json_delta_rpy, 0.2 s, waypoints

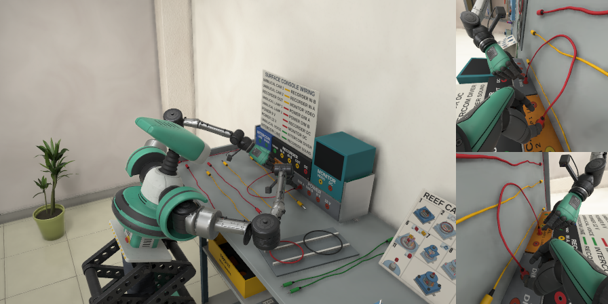R 665 -116 60, 70 -4 -72, 4 100 -1, 13, tips 15 27 124, 15 67 125, 7 44 73, -10 40 66, -22 39 59. L 665 57 62, 71 1 -71, -1 100 0, 15, tips 16 -26 125, 15 -69 125, 6 -43 70, -10 -42 62, -22 -40 55. Base. Camera -310 -1324 948, 43 79 -43, 88 -47 0

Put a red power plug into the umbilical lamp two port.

{"right": {"position": {"x": -12.3, "y": 1.1, "z": 14.7}, "rotation": {"roll": -0.4, "pitch": -0.4, "yaw": -8.5}, "grip": 0.13, "thumb": {"thumb_x": -0.1, "thumb_y": -0.4, "thumb_z": 0.0}, "index": {"index_x": -0.2, "index_y": -0.4, "index_z": 0.0}, "middle": {"middle_x": -0.1, "middle_y": 0.2, "middle_z": 0.2}, "ring": {"ring_x": -0.1, "ring_y": 0.2, "ring_z": -0.5}, "little": {"little_x": 0.5, "little_y": 0.1, "little_z": -0.6}}, "left": {"position": {"x": -26.3, "y": 2.9, "z": 31.7}, "rotation": {"roll": -0.2, "pitch": -0.1, "yaw": 7.3}, "grip": 0.13, "thumb": {"thumb_x": -0.4, "thumb_y": -0.6, "thumb_z": 0.0}, "index": {"index_x": -0.3, "index_y": 1.4, "index_z": 0.5}, "middle": {"middle_x": 0.0, "middle_y": 0.2, "middle_z": 2.4}, "ring": {"ring_x": 0.1, "ring_y": 0.0, "ring_z": 1.9}, "little": {"little_x": 0.0, "little_y": 0.0, "little_z": 1.7}}, "base": {"forward": -0.5, "left": 0.0, "turn_left": 0.0}}
